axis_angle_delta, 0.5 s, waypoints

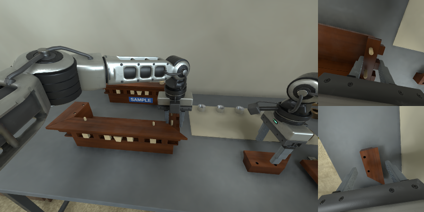R 440 -300 892, 0 0 -100, 100 0 0, 76. L 517 -7 903, 0 -3 -100, 0 -100 3, 39. Base. Head 6 34. Camera 128 9 1239, 82 9 -56, 10 -99 0

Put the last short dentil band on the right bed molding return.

right position: 0.0 0.0 0.0; rotation: 0.99 0.02 -0.16 0.3
left position: 0.0 -0.1 -1.2; rotation: -0.98 -0.18 0.04 0.7; gripper: 2.9
base: 0.0 0.0 0.0
head: -0.1 0.1
